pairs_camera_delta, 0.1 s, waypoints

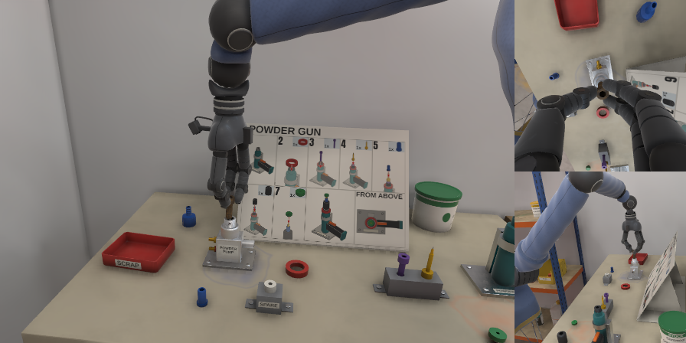R -61 52 750, -3 94 35, 36 -32 88, 7, tips 0 -15 176, 15 13 177, -15 16 178. Base. Camera 468, 3 -94 -35

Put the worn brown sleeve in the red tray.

position x=-8 y=-19 z=-7 rotation rx=-0.1 ry=+0.3 rz=-0.2 grip=-7 thumb thumb_x=+0 thumb_y=+18 thumb_z=-8 index index_x=+0 index_y=-12 index_z=-5 middle middle_x=+0 middle_y=-16 middle_z=-6 | base forward=+0 left=+0 turn_left=+0.0
